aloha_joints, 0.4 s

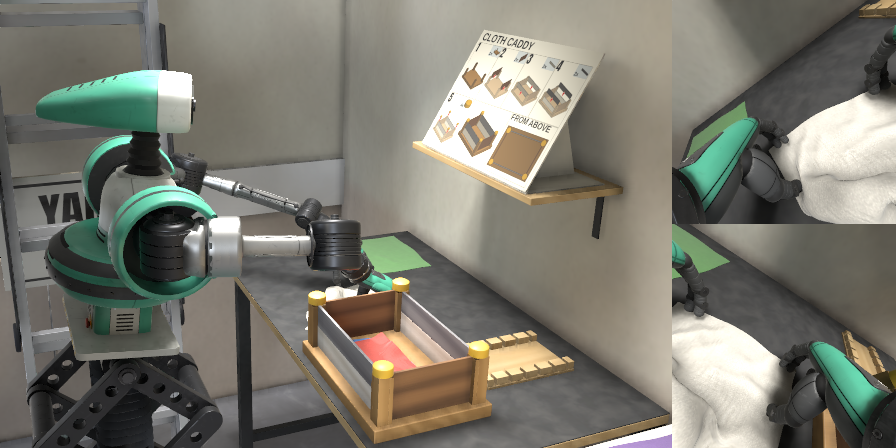R joints 95 13 -112 83 -131 57 -83, 577 43 822, 2 12 -99, 100 -8 1, 58, tips 15 10 124, 24 83 125, 6 84 125, -10 40 66, -22 39 60. L joints 75 56 -86 94 52 -45 51, 593 227 822, 1 -11 -99, -100 4 -1, 58, tips 16 -10 125, 24 -83 125, 6 -84 125, -10 -40 66, -21 -39 60. Torso joints 243. Base. Camera -191 -1497 1660, 37 87 -34, 92 -39 2
[1.317, 0.972, -1.497, 1.635, 0.912, -0.787, 0.893, 0.61, 0.016, -0.010, 0.125, 0.024, -0.083, 0.125, 0.006, -0.084, 0.125, -0.010, -0.040, 0.066, -0.021, -0.039, 0.060, 1.664, 0.228, -1.961, 1.449, -2.290, 1.003, -1.445, 0.61, 0.015, 0.010, 0.124, 0.024, 0.083, 0.125, 0.006, 0.084, 0.125, -0.010, 0.040, 0.066, -0.022, 0.039, 0.060, 0.243, 0.000, 0.000, 0.000]

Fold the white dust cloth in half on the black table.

[1.317, 0.971, -1.497, 1.634, 0.911, -0.786, 0.893, 0.61, 0.015, -0.010, 0.125, 0.024, -0.083, 0.125, 0.007, -0.084, 0.125, -0.010, -0.040, 0.066, -0.021, -0.038, 0.060, 1.667, 0.234, -1.961, 1.459, -2.292, 1.006, -1.441, 0.61, 0.015, 0.010, 0.124, 0.024, 0.083, 0.125, 0.006, 0.084, 0.125, -0.010, 0.040, 0.066, -0.022, 0.039, 0.060, 0.243, 0.000, 0.000, 0.000]
